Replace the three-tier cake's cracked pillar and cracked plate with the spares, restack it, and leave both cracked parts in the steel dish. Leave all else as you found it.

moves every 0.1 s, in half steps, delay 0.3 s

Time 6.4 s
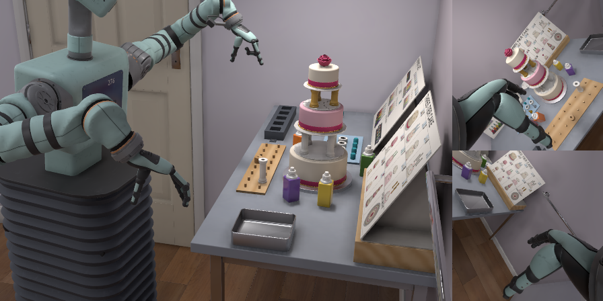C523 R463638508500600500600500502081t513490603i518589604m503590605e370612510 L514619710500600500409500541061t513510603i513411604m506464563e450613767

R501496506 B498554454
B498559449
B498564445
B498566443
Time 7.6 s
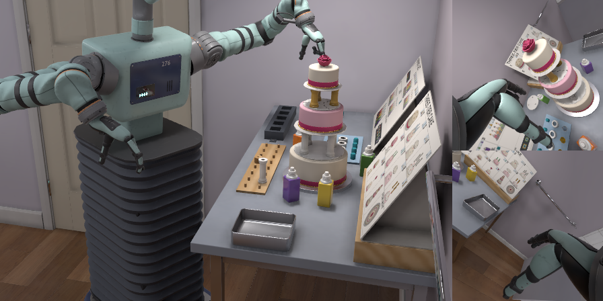C523 R437637552500600500591500459081t513490603i518589604m503590605e353612593 L569620713500600500435500576061t513510603i513411604m506464563e535613791

B499525479
B499515487
hold
hold
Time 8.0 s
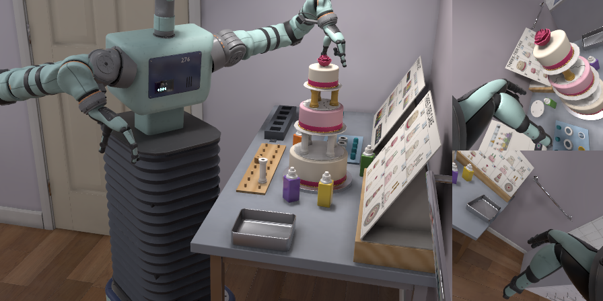C523 R434637565500600500586500449081t513490603i518589604m503590605e354612615 L583620710500600500444500583061t513510603i513411604m506464563e558613791

hold
hold
hold
hold
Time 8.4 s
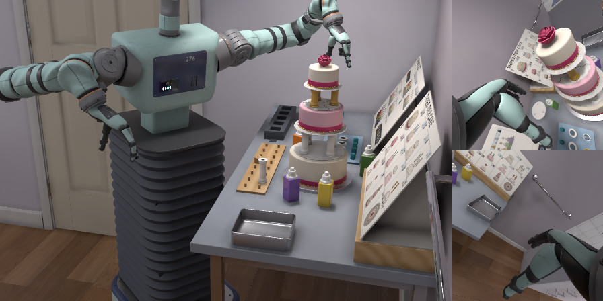C523 R433638568500600500585500447081t513490603i518589604m503590605e355612620 L586620709500600500446500584061t513510603i513411604m506464563e563613791

R501504503 L501504503
R498520499e500506500 L498518499e498514499
R498538499502500501500e498514499 L499536497502500501500e500534496
R498550499e498524499 L499548497e504552493
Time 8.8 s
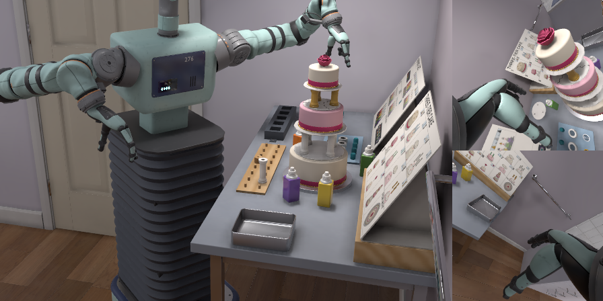C523 R433638568500600500585500447081t513490603i518589604m503590605e355612620 L586620709500600500446500584061t513510603i513411604m506464563e563613791

R501548498e496522502 L501548498e500550500
R499538502e496516502 L501540503e497540501
R497530505e498514503 L497532505e498538499
R497526505e499510506 L494526506e500538496
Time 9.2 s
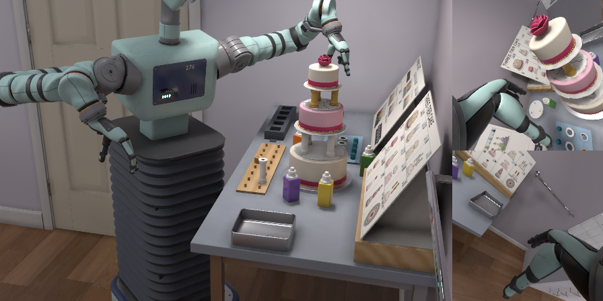C523 R433646567499600501585501447081t513490603i518589604m503590605e354615620 L586628708499600501446499584061t513510603i513411604m506464563e563620790

R497516505498500499500e502502508 L497518505498500499500e501536494
R498500503e499494509 L498504503e498516499
Re502496501 L498496503
hold
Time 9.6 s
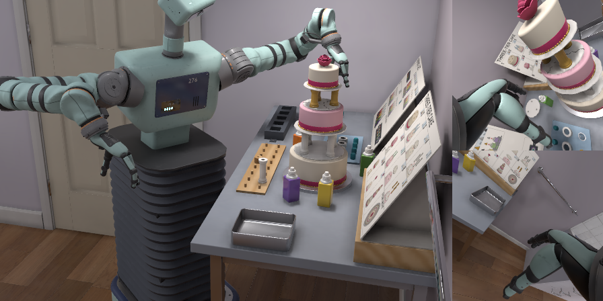C523 R433655567499600500585501447081t513490603i518589604m503590605e354618621 L585637709499600501446499584061t513510603i513411604m506464563e562630790

hold
hold
L503510502502502501500t500497501i500503501
L506526506502504501500t500492501i499508501
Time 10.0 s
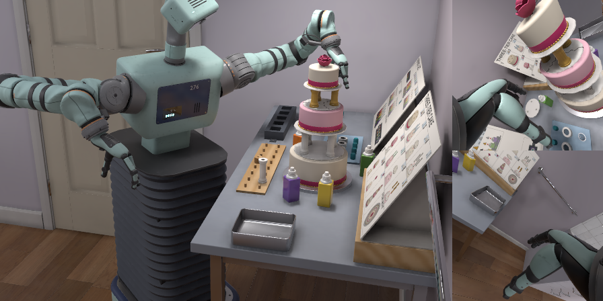C523 R433655567500600500585500447081t513490603i518589604m503590605e354616622 L585637709500600500446500584061t513510603i513411604m506464563e562632791

L511550512502506501500t500489497i499511496
L517574518504510500500t500488493i500512491
L521588520506512501500t500489488i500512487
L525594516507514504500t500490488i500510490
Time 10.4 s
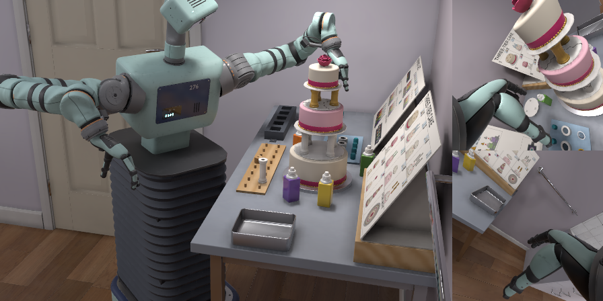C523 R433655567500600500585500447081t513490603i518589604m503590605e354617622 L586640709499600501447499585057t513508604i513414605m506464563e561633791

L539592505508516505500t501488492i501510494
L554584493510518504500t500496499i501502500m500500499
L567566476509520501500t499501499i500502499e538508458
L576548460509520501500t500498499i500502500e551494440
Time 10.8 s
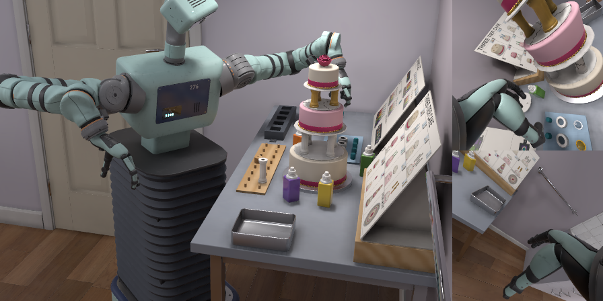C523 R433655568500600500585500447081t513490603i518589604m503590605e354617622 L591659713497600505455494589033t513493594i513431593m506464563e558643794

L583532450509520501500t500494498i500506498
L583522446509520501500t501487497i502511497m500500498
L581522446507516500500t500498500i500501500m500500501
L577520444506514499500t500498499i500503499m500500499
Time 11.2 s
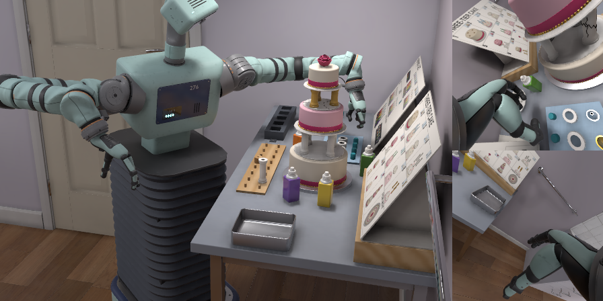C523 R433655567500600500585500447081t513490603i518589604m503590605e354617622 L605675708495599513470486594027t513489591i513435592m506464562e566646785

L569522442504512498500t500504501i499495502m500500501
L560526438504510498500
L549532436504508498500
L542534437502508497500i500498500
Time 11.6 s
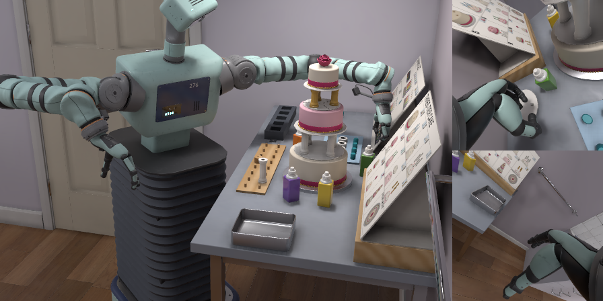C523 R433655567500600500585500447081t513490603i518589604m503590605e354617622 L623682696495598521483479596017t513481590i514441591m506464562e577640766

L531536446
L519536458501502498500
L512530470
L506522483e498518468
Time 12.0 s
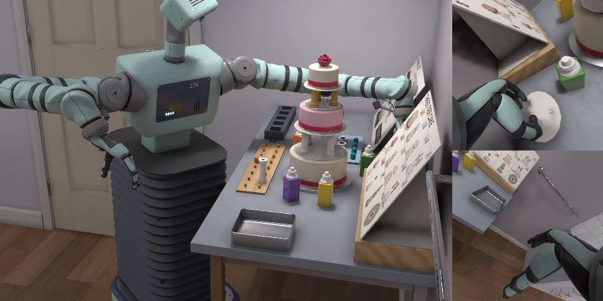C523 R433655567500600500585500447081t513490603i518589604m503590605e354617622 L635690682497597524490476597020t513484591i514438592m506464562e582649742

L503510492
hold
L499494502
R495498504
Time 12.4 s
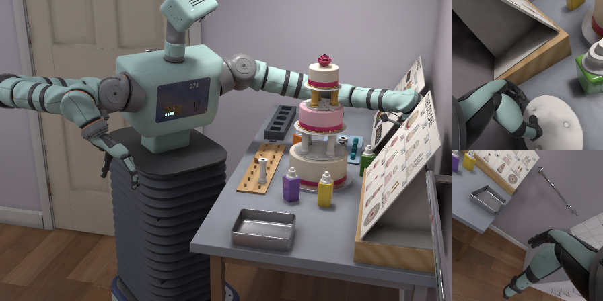C523 R433655567500600500585500447081t513490603i518589604m503590605e354616622 L638697675497597525492475596021t513484591i514437591m506464562e582652730

hold
hold
hold
hold
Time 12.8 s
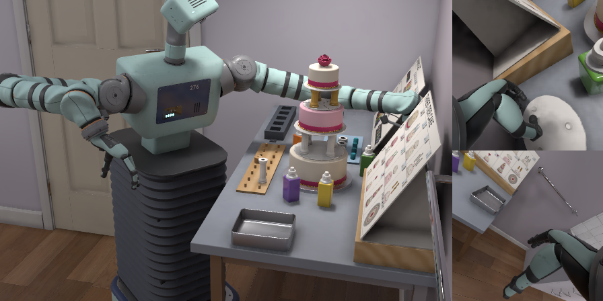C523 R433655567500600500585500447081t513490603i518589604m503590605e354616622 L638698674497597524491475597021t513484591i514437591m506464562e582653730

L496494502
hold
hold
hold
L499502497
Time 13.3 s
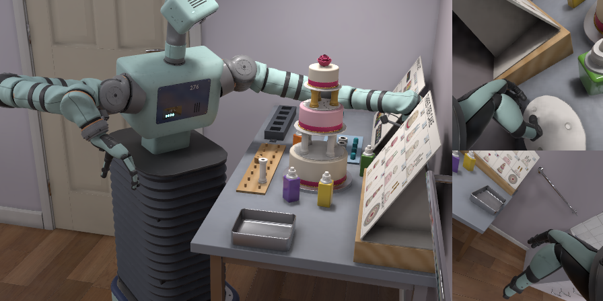C523 R433655567500600500585500447081t513490603i518589604m503590605e354616622 L638698674498597524491475597021t513484591i514437591m506464562e582653730

L500510496
L500518493
L501522491500502500500
L499520494
L497514501t500497500i500503500
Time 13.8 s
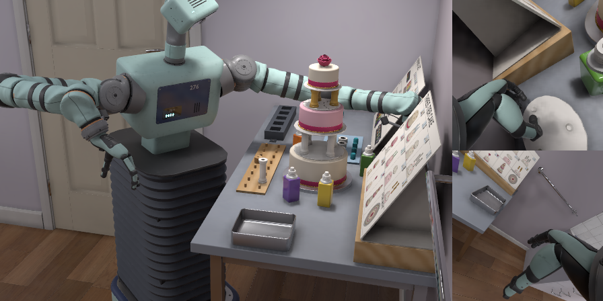C523 R433655567500600500585500447081t513490603i518589604m503590605e354616622 L639699674497597524491475597021t513484591i514437591m506464562e582653729

L498508503499500497500t501495500i501505500
L499504502
Li501505500
Lt500498500i500505500
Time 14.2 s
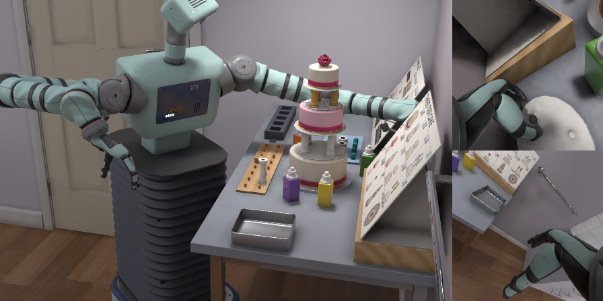C523 R433655567500600500585500447081t513490603i518589604m503590605e354616622 L639704672497597525492475597020t513483591i514438591m506464562e581655726

L496496502i500505500
Lt500498500i499500500
Lt500500499i500501499
Lt500498498i500503498m500500498
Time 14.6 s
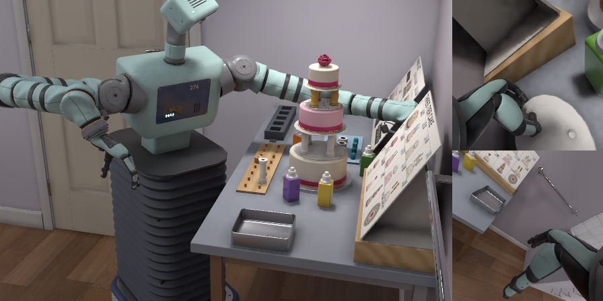C523 R433655567500600500585500447081t513490603i518589604m503590605e354616622 L639705672498597524492476597013t514479591i515444592m506464562e581656727

Lt500496498i501506497m500500497
hold
Lt501495499i501506499m500500497
Li501506499m500500497
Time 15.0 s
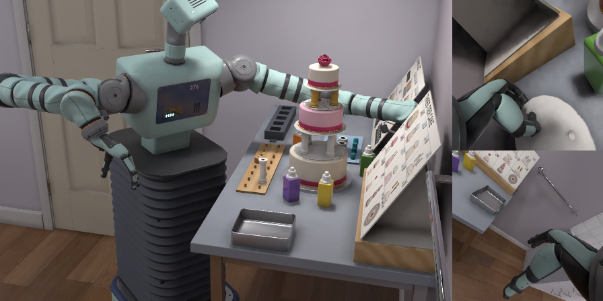C523 R433655567500600500585500447081t513490603i518589604m503590605e354616622 L639705673498597524492476597012t514479590i514445591m506464562e581656727

Lt501495499
Lt500494498i501506498m500500497
hold
hold
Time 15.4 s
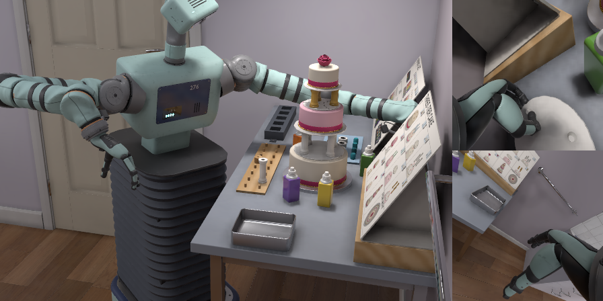C523 R433655567500600500585500447081t513490603i518589604m503590605e354616622 L639705673498597524492476597010t514478590i515446591m506463558e581656727

Lm500500498
L499496502
L499488502
L497480501
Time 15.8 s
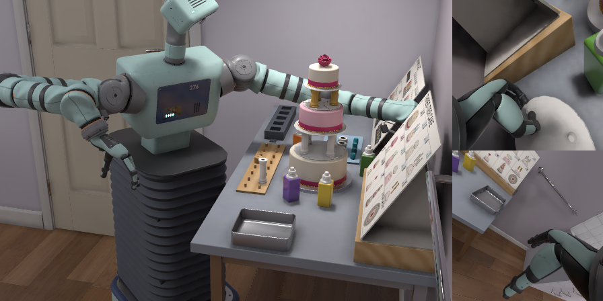C523 R433655567500600500585500447081t513490603i518589604m503590605e354616622 L639705673498597524492476597010t514477591i515446592m506463555e581656727

L497476501m500499499
L496476502
hold
hold
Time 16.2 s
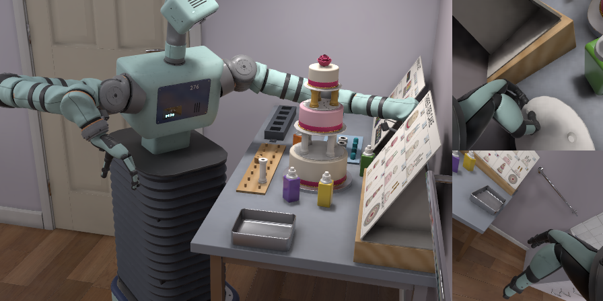C523 R433655567500600500585500447081t513490603i518589604m503590605e354616622 L639702672498597524492476597010t514477591i515446592m506463554e581655727

L499496502
hold
L497494501
L494484506
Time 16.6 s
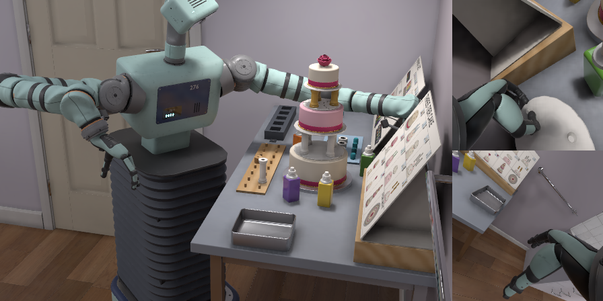C523 R433655567500600500585500447081t513490603i518589604m503590605e354616622 L639700673498597524492476597010t514477591i515446592m506462553e582654728

L491470511
L486452519
L481440526
L474436531
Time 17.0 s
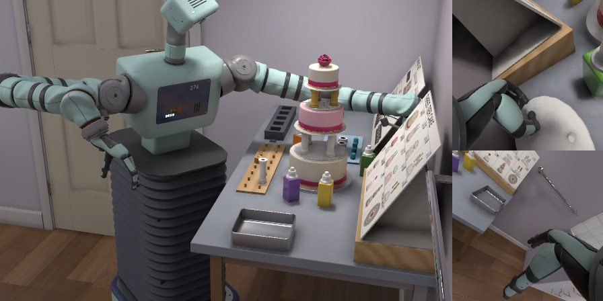C523 R433655567500600500585500447081t513490603i518589604m503590605e354616622 L638698673499597524492476597010t514477591i515446592m506462553e582654729

L465438537
L454444544
L445452551
L437464555
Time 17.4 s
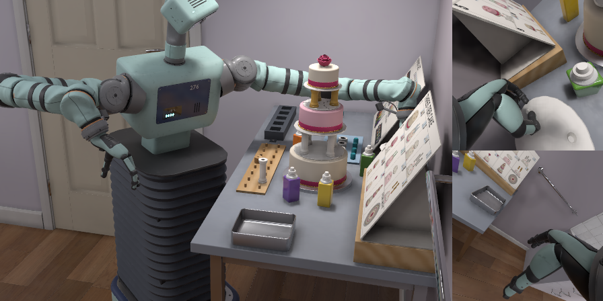C523 R433655567500600500585500447081t513490603i518589604m503590605e354616622 L634686679499597524492476597010t514477591i515446592m506462553e583650738

L434474560
L433486562
L431496561e467470576
L432502559e466504570
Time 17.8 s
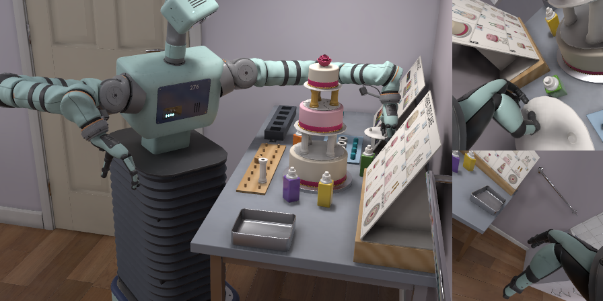C523 R433655567500600500585500447081t513490603i518589604m503590605e354616622 L622677690500597524491476597010t514477591i515446592m506462553e580642757

L438502558
L454502544
L472500530
L486500515
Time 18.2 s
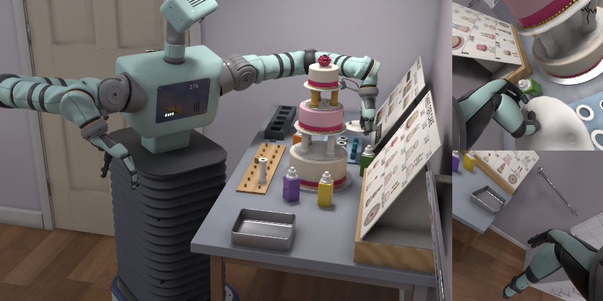C523 R433655568500600500585500447081t513490603i518589604m503590605e354616622 L608677702500597524492476597010t514477591i515446592m506462553e573636775

L494498506
hold
L499496502502500501500
hold
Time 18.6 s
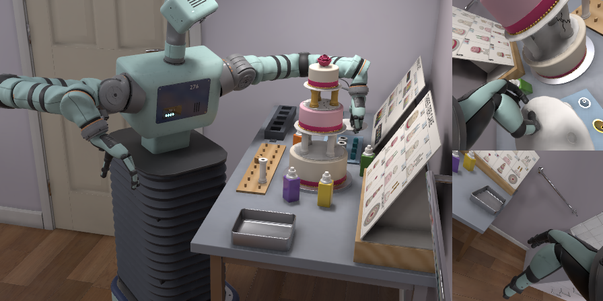C523 R433655568500600500585500447081t513490603i518589604m503590605e354617622 L603678708499597524492476597010t514477591i515446592m506462553e568641782

hold
hold
L498496499
L499496497 B500500502
L499498494500502500500 B500499503
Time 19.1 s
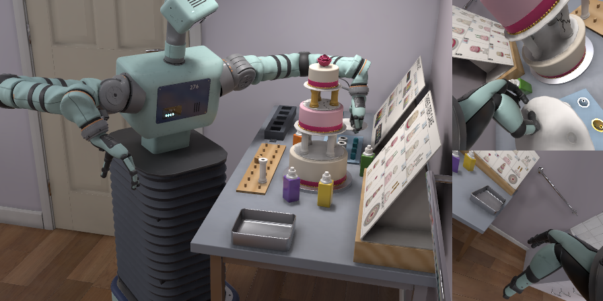C523 R433655568500600500585500447081t513490603i518589604m503590605e354617622 L603678708498597525492475597010t514477591i515446592m506462553e568640782

L498498492 B500499505
L499496490498502499500 B500499506
L500496488498504499500 B500498507
L500496486500504500500 B500497509
